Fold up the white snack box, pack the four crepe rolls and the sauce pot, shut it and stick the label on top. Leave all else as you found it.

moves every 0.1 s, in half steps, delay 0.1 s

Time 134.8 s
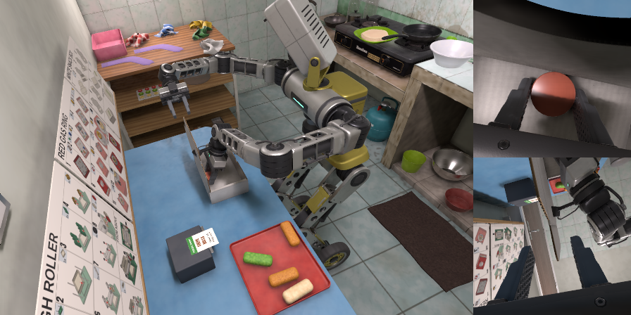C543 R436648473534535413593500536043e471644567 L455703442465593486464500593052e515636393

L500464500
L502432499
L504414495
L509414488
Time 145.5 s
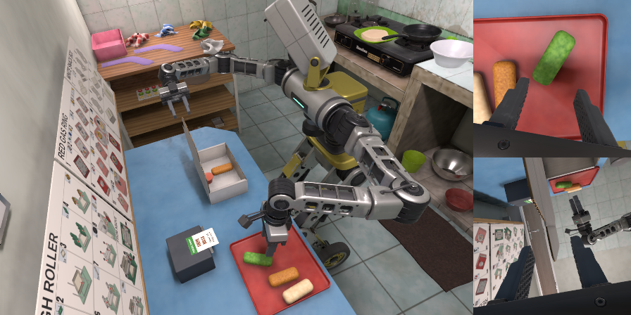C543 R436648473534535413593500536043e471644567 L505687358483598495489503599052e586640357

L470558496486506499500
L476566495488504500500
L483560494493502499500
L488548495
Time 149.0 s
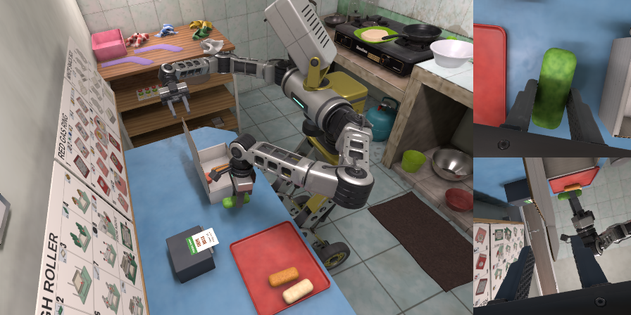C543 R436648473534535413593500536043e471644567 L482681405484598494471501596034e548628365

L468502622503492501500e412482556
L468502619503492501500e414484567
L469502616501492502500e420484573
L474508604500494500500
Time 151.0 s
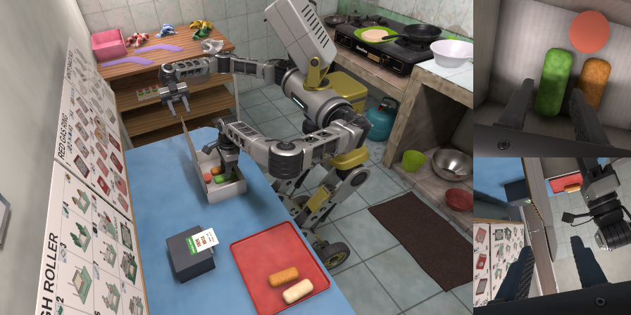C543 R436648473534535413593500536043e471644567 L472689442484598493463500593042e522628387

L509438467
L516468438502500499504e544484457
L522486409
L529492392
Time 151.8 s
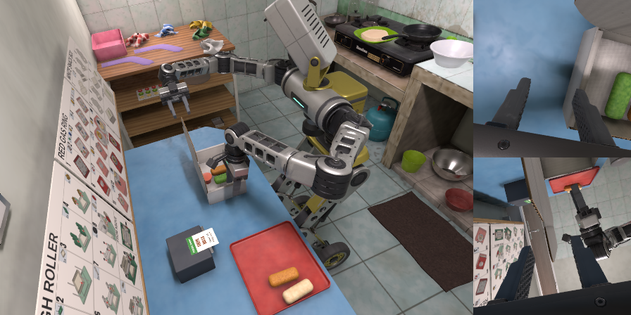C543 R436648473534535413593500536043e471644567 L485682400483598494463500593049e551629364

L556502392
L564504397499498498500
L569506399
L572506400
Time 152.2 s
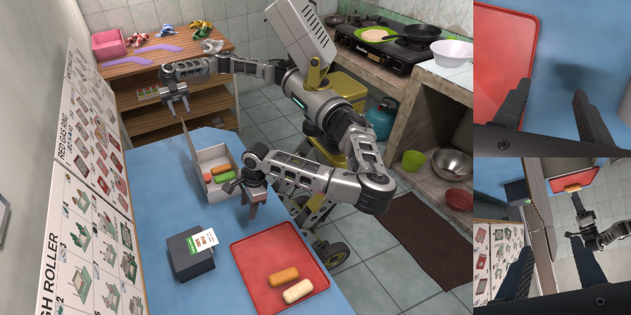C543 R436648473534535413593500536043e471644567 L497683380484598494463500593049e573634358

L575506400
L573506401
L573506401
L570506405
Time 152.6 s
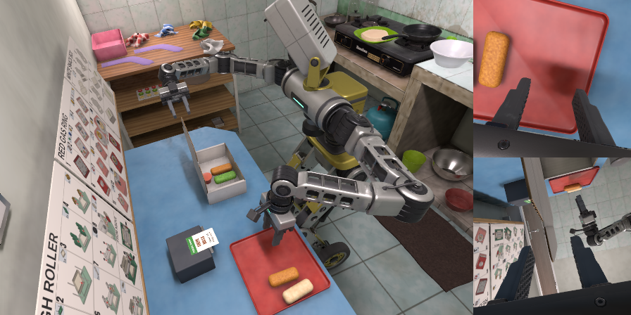C543 R436648473534535413593500536043e471644567 L513684359484598494463500593049e593642358

L557506422
L542504444
L522502469
L507502489
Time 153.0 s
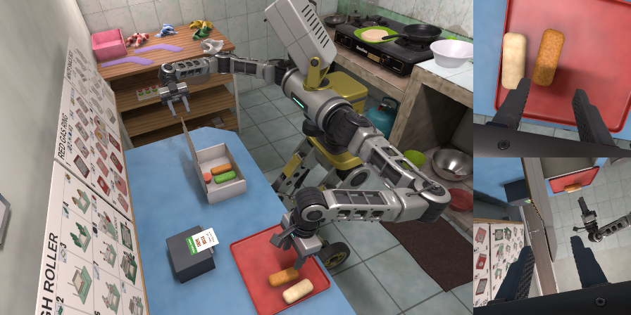C543 R436648473534535413593500536043e471644567 L523685346484598494463500593049e602645360

L500500500
hold
hold
hold
L483526494500498500497
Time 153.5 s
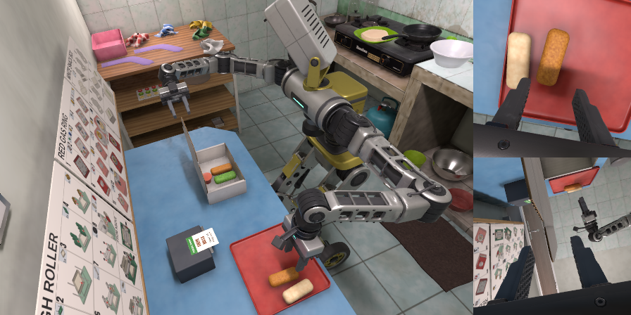C543 R436648473534535413593500536043e471644567 L523685346484598493463500593049e602645360

L468554488500494500500
L470564487
L479560491
L488556495
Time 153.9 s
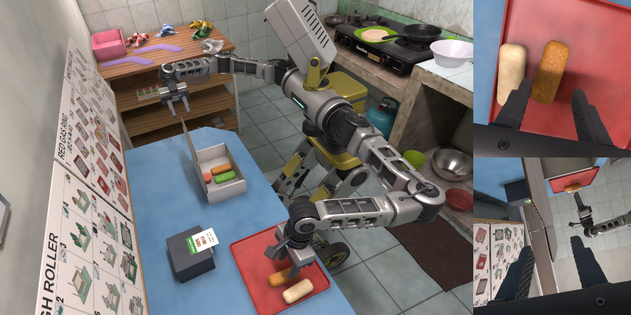C543 R436648473534535413593500536043e471644567 L518696344485599493460500592046e597645359

L492548498
L496528498
hold
hold
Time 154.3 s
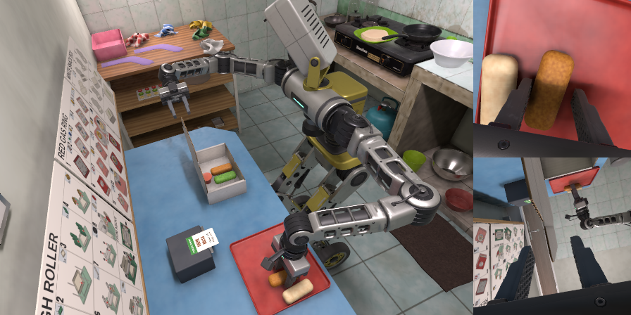C543 R436648473534535413593500536043e471644567 L516704343484598493460500592046e596645359

L500500500501500502497
hold
L500500500500500500497
L500498500500500500497
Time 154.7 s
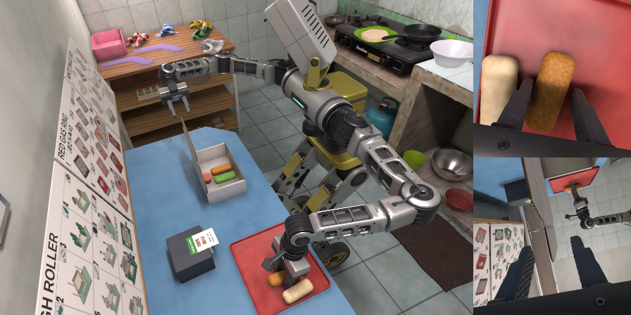C543 R436648473534535413593500536043e471644567 L516704343484598493460500592042e596645359

L500498500500500500497
L500500500500500500497
L500500500500500500497
L500500500500500500497
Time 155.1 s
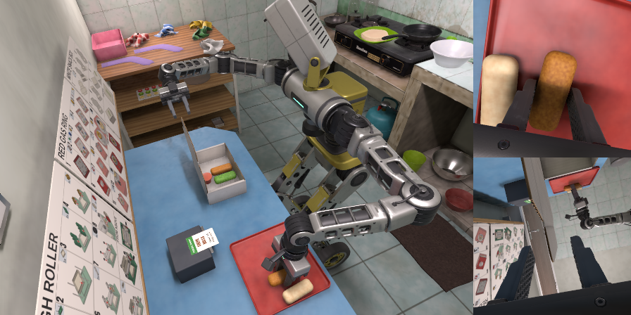C543 R436648473534535413593500536043e471644567 L516704343484598493460500592036e596645359

L500500500500500500497
L500500500500500500497
hold
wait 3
L500468500
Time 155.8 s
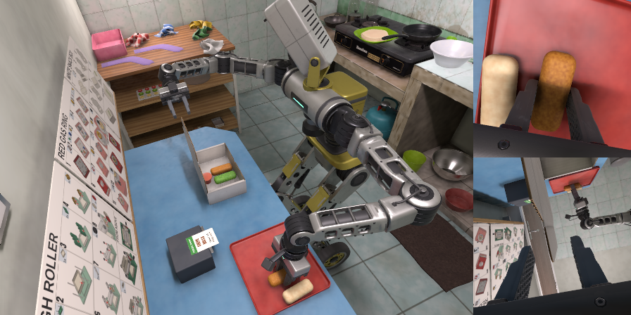C543 R436648473534535413593500536043e471644567 L516704343484598493460500592033e596645359

L498432504
L489406518
L477404536e473476497
L458434568e456468495
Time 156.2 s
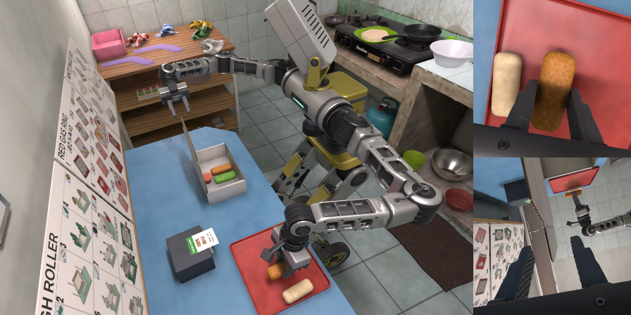C543 R436648473534535413593500536043e471644567 L515688346483598493460500592033e594642358

L440472596499502498500
L434492606
L433498609502502499500
L433498609501502502500
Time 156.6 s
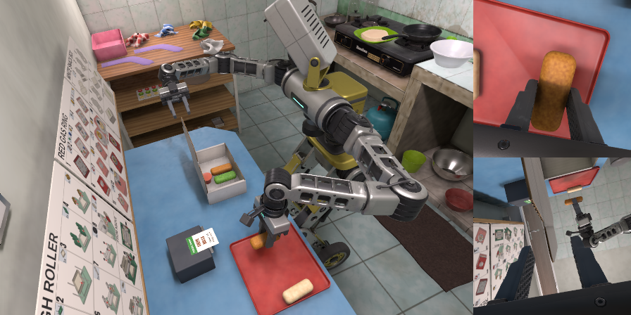C543 R436648473534535413593500536043e471644567 L500682369484599493461501592033e578636357

L431498610501504502500
L433498609e402470521
L436498610e402468530
L442498613500502500500e403470539
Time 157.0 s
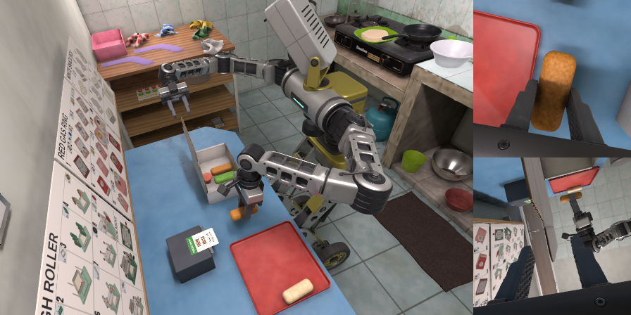C543 R436648473534535413593500536043e471644567 L485682393484598493463500593033e557630362

L446498616
L452500619
L457502619
L459502619501502502500
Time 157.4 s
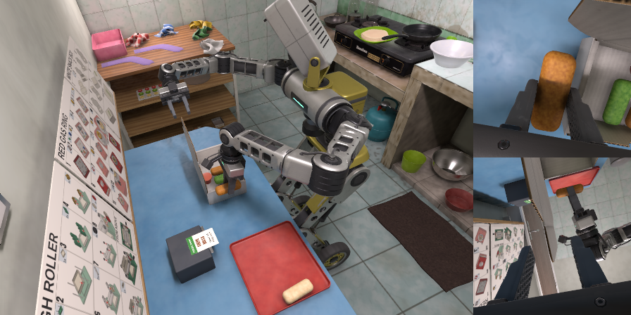C543 R436648473534535413593500536043e471644567 L475682416484599493463501593033e536626374

L458500620e419486580
L458502620e424488589
L459502619e431494594
L464504615
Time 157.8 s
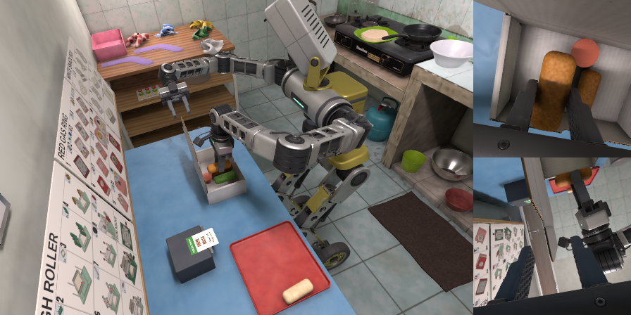C543 R436648473534535413593500536043e471644567 L465682445484598493464501593033e519623393

L467510604501502502500
L476532571
L486554536
L494566510
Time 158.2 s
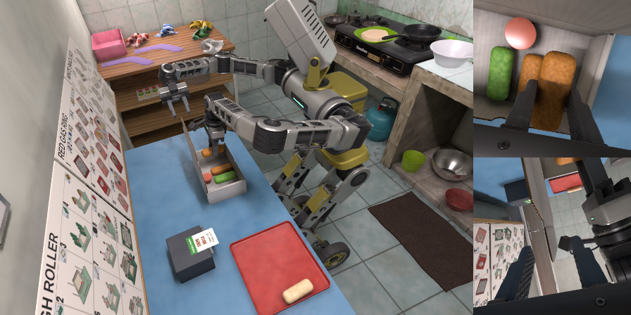C543 R436648473534535413593500536043e471644567 L460689462484598493465500594033e511627407

L498564501
L500560500
L500554500
L499532498
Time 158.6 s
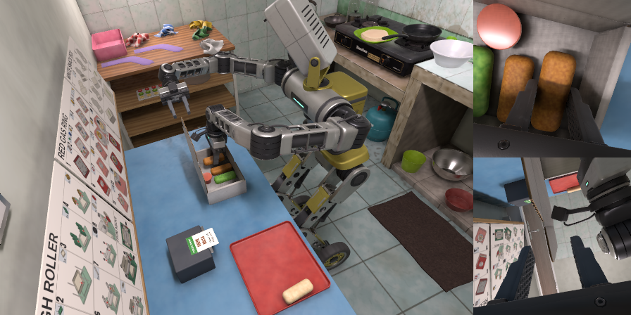C543 R436648473534535413593500536043e471644567 L460701462483598494465500594033e509634408

L502518495499500498507
hold
hold
hold
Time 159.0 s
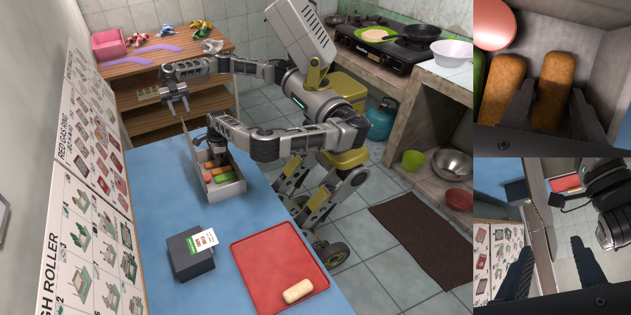C543 R436648473534535413593500536043e471644567 L460704462484598494465500594040e509635407

L499494498
L500466500
L500436500
L501416497
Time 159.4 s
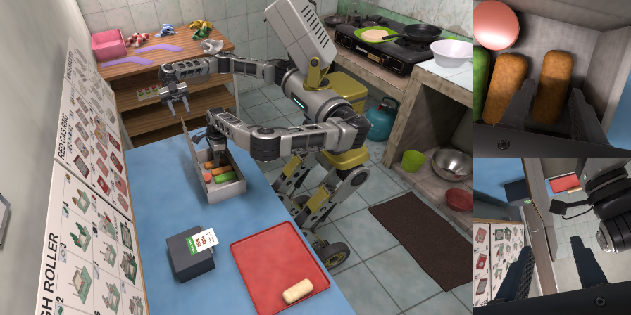C543 R436648473534535413593500536043e471644567 L460694462484598494465500594040e510631407

L503414489500500500503
L512440464
L522470433e533478440
L531488404500498500500e546486419
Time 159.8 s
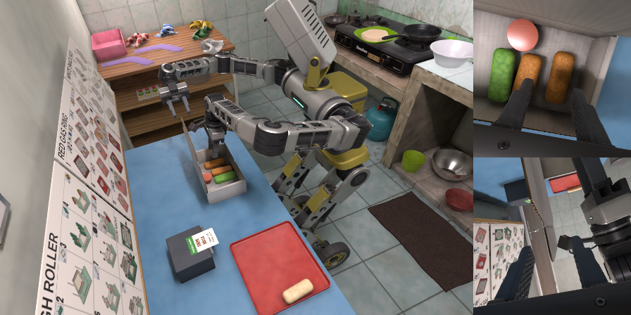C543 R436648473534535413593500536043e471644567 L462683454483598494465500594043e515624400

L540496388e558496407
L542498380501498497500e569502406
L541498378501498497504
L541496378500498500500
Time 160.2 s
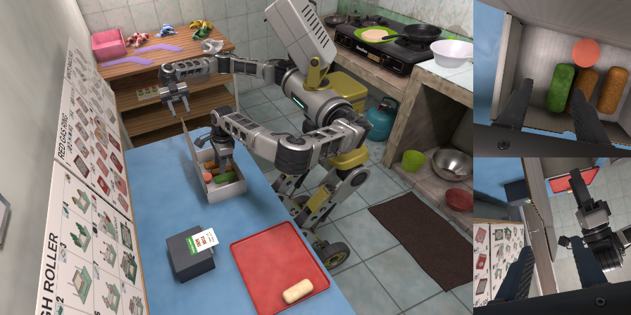C543 R436648473534535413593500536043e471644567 L472682425484598494463499593047e529624379

L542496380498496501500
L545498380
L550498382498498497500
L560500386496496498500e596514455
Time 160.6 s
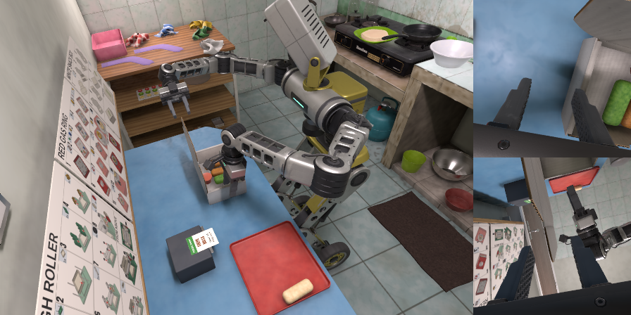C543 R436648473534535413593500536043e471644567 L481682402484598493462500592047e549628365

L567502391496496498503e598516463
L574504396496496498500e602522470
L580504397494496497500
L581504399494496497500
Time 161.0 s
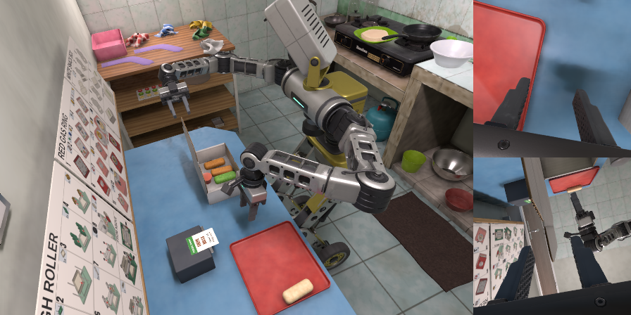C543 R436648473534535413593500536043e471644567 L500682376486598489459504591050e572633358

L581504399494496497500
L581504399494496497500
L581504399494494497500
L581504399494494497500
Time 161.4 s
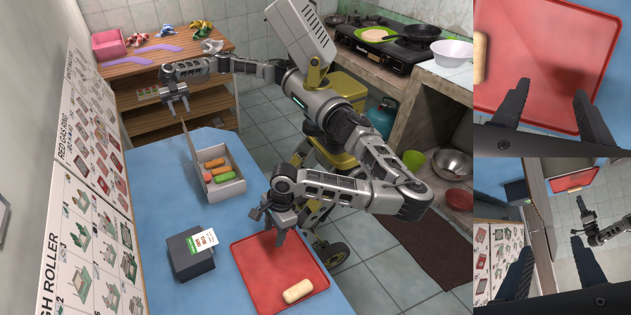C543 R436648473534535413593500536043e471644567 L518683354488598485456508589050e593641358

L579506405494496497500
L565504420495496496500
L547502441
L525502467497498499500
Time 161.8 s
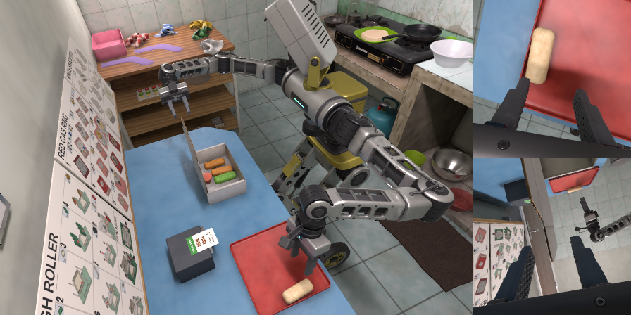C543 R436648473534535413593500536043e471644567 L530684339490598482454511588050e605646361

hold
hold
hold
hold
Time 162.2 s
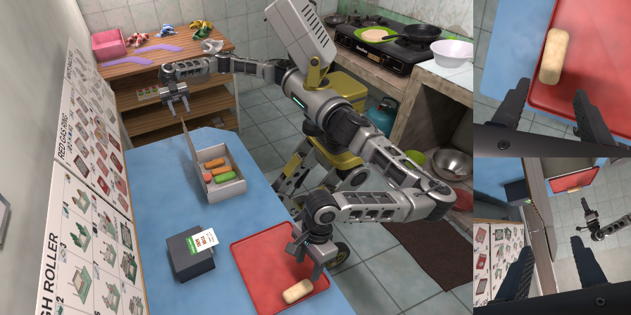C543 R436648473534535413593500536043e471644567 L531684338490598481454512588050e606646362

hold
L488522491
L479546480500498500500
L477560476
L481564479
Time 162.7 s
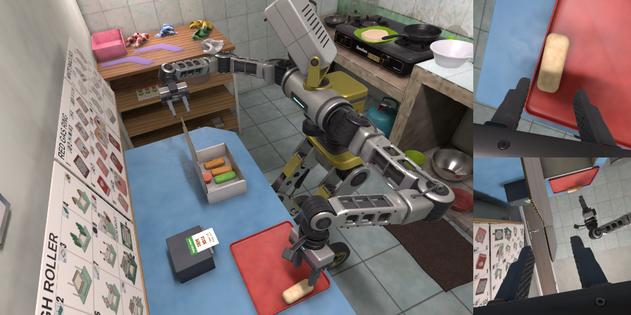C543 R436648473534535413593500536043e471644567 L527693335490598481453512587050e603646361

L487560485
L494550490
L497528495
L499508498
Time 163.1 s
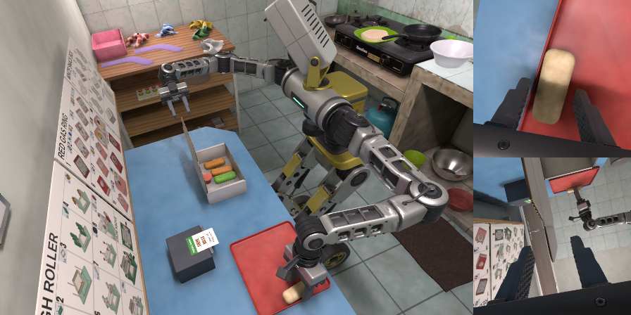C543 R436648473534535413593500536043e471644567 L526703332490598481453512587050e601646360

hold
L500498500500498500497
hold
L500500500500500500497
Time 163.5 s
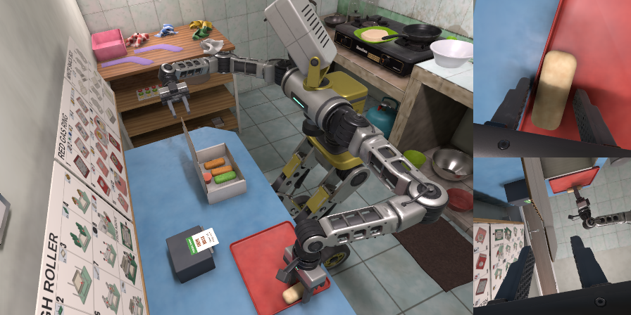C543 R436648473534535413593500536043e471644567 L525703332490598481452512587047e601646360

hold
L500500500500500500497
hold
L500500500500500500497
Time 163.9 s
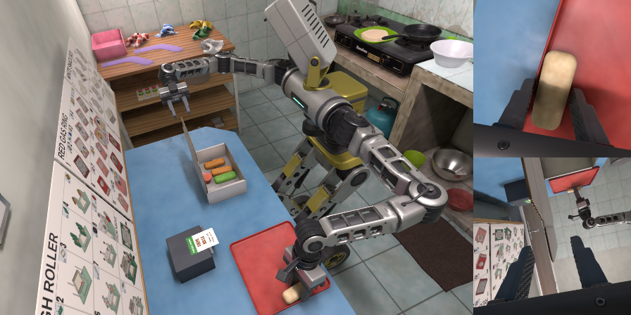C543 R436648473534535413593500536043e471644567 L525703332490598481452512587042e601646360

hold
L500500500500500500497
hold
L500500500500500500497
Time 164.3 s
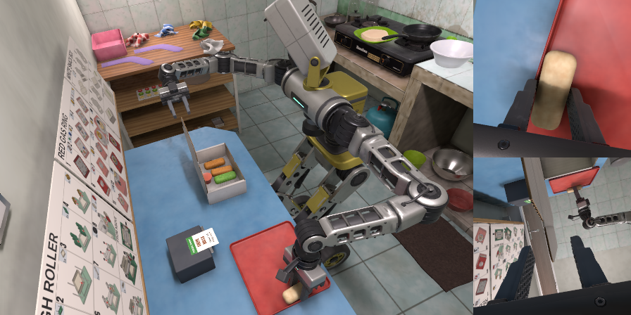C543 R436648473534535413593500536043e471644567 L525703332490598481452512587034e601646360

hold
hold
L500500500500500500497
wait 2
R504510470500502500500e493514488 L500464500
R510522441e488530470 L498428504
R519528427e488534466 L487406521
